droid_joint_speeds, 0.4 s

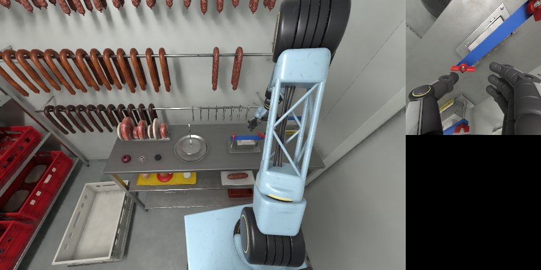R joints 12 32 -17 111 14 39 -76, 610 -268 141, -1 0 -100, 79 61 0, 66, tips 0 -45 176, 30 43 178, 0 44 178, -30 43 178. Torso joints 588. Camera 18 191 856, 64 -11 -76, -16 -99 0

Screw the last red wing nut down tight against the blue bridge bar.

[-0.18, -0.10, -0.05, 0.20, 0.02, -0.09, 0.09, 0.57, 0.000, 0.000, 0.000, 0.000, 0.000, 0.000, 0.000, 0.000, 0.000, 0.000, 0.000, 0.000, -0.001]
